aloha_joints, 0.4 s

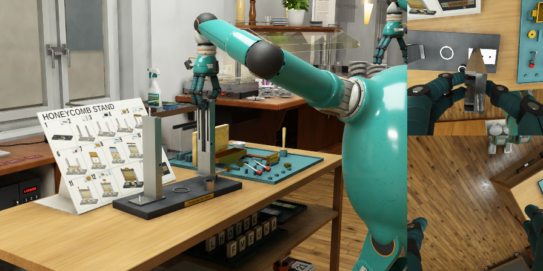R joints 148 84 -105 92 -55 109 126, 399 -323 376, 0 -1 -100, 0 100 -1, 126, tips 0 -75 146, 12 74 147, -12 74 147. L joints 94 132 -68 106 -66 105 -68, 235 555 268, 0 0 -100, 38 -93 0, 18, tips 0 17 144, 12 -18 146, -12 -18 146. Torso joints 469. Base. Camera -1186 1211 480, 89 -41 -19, -41 -91 0
[1.646, 2.309, -1.189, 1.844, -1.146, 1.829, -1.186, 0.14, 0.000, 0.017, 0.144, 0.012, -0.018, 0.146, -0.012, -0.018, 0.146, 2.586, 1.468, -1.832, 1.598, -0.967, 1.898, 2.205, 1.00, 0.000, -0.075, 0.146, 0.012, 0.074, 0.147, -0.012, 0.074, 0.147, 0.469, 0.000, 0.000, 0.000]

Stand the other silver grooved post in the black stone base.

[1.645, 2.307, -1.188, 1.844, -1.146, 1.828, -1.184, 0.02, 0.000, -0.007, 0.132, 0.012, 0.002, 0.138, -0.012, 0.002, 0.138, 2.585, 1.470, -1.832, 1.599, -0.967, 1.898, 2.204, 1.00, 0.000, -0.075, 0.146, 0.012, 0.074, 0.147, -0.012, 0.074, 0.147, 0.469, 0.000, 0.000, 0.000]
